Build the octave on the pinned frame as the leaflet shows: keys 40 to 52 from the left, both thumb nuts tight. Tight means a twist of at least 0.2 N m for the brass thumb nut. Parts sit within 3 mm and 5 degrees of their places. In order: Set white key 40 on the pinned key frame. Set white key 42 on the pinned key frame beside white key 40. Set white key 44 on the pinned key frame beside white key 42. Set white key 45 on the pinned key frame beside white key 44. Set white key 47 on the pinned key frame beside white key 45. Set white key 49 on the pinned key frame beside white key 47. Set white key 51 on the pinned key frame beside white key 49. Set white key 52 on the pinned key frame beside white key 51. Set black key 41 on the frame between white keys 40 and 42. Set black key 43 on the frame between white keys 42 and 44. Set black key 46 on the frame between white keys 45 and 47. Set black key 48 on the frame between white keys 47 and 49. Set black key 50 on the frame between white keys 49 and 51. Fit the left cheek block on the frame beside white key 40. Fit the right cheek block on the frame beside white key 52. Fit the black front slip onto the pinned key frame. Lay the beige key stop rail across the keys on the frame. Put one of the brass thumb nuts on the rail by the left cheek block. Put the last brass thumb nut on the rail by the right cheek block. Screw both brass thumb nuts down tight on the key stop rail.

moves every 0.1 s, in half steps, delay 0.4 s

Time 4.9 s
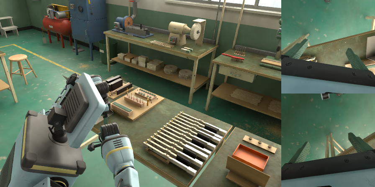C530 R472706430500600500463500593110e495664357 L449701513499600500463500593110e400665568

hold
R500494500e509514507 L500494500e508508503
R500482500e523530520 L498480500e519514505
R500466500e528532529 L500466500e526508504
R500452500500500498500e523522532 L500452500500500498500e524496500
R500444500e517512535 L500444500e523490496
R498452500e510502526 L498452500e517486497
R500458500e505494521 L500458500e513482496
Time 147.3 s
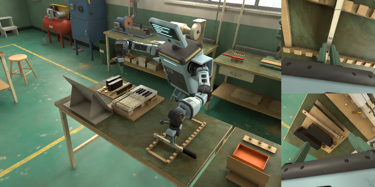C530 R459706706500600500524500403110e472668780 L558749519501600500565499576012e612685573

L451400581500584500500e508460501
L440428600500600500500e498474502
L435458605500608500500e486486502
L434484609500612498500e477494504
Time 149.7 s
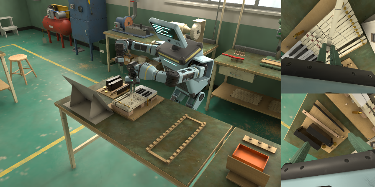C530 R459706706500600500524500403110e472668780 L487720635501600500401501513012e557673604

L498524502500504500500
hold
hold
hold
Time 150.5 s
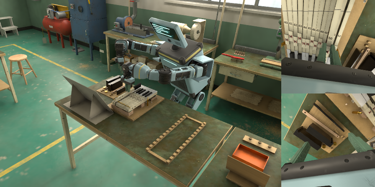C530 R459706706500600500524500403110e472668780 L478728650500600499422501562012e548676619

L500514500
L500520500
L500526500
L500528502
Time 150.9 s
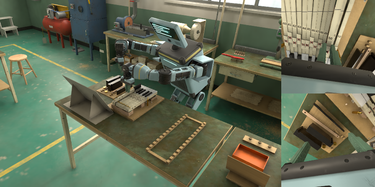C530 R459706706500600500524500403110e472668780 L478730650501600499423501564012e548677619

L498526500
L500522500
L500516500
hold
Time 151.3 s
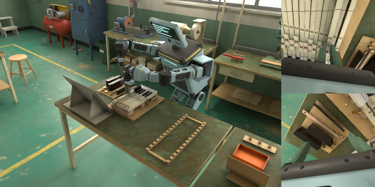C530 R459706706500600500524500403110e472668780 L478735650501600499423501564012e548680619

L498502500
hold
hold
L500500500500500500510
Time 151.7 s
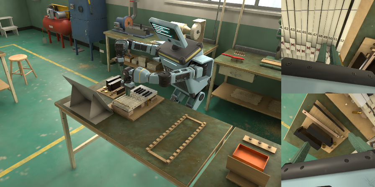C530 R459706706500600500524500403110e472668780 L478739650501600499423501564012e548682619

L500500500500500500504
hold
hold
R498502500500508500500 L500492500
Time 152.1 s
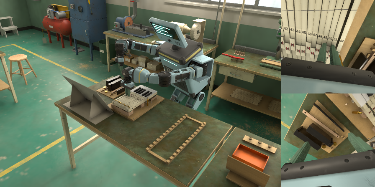C530 R459706706500600500524500403110e472668780 L478739650501600499423501564012e548682619

R496506501500522500500 L500476500
R489514504500546500500 L502450498500496500500e503468492
R481522507500574500500 L509422491500492500500e506452485
R476526508500594500500 L528416474500474500500
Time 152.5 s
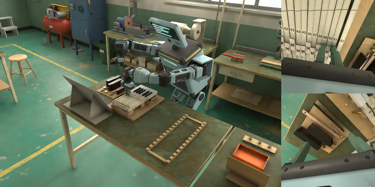C530 R459706706500600500524500403110e472668780 L478739650501600499423501564016e548682619

R474528508500604500500 L556430452500448500500
R474532508500606500500e501508506 L582460430500426500521
R474532508500608500500e501506506 L597482414500412500500
R474530508500608500460e501506506 L606498407500404498500e595500398
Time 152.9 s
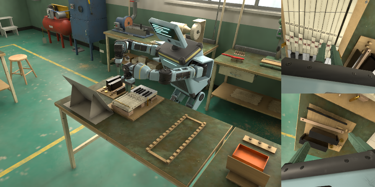C530 R456709707500600500491500400110e472669781 L479729649501600499422501562016e549676618

R474530508500608500460e501508504 L608502408500400498500e604500407
R474530508500608500460e500508502 L608500408500400498500e610502418
R474532510500608500460e500510502 L608504408502402498500e617504427
R476534510500604500500e500512502 L608504406502402498500e625504437
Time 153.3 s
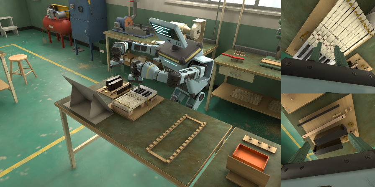C530 R450717709500600500417500444110e472671782 L497719633500600499400500508037e561672599

R479536507500596500500e500512500 L608500406500400498500e627502449
R483542505500574500500 L608502408500400498500e630502462
R489544504500544500500 L608502408500402498500
R495534503500520500500 L605502409500404498500
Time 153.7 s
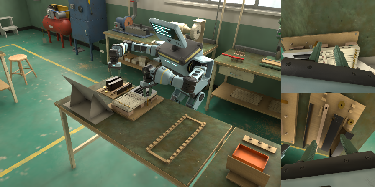C530 R445723711500600500402500520060e472673783 L521719614500600500420500439037e585672581

R498518500 L603500413500408498500
R500504500500502500500 L586500427500422498500
R500500500 L559500449500446500500
L531502472498470500500
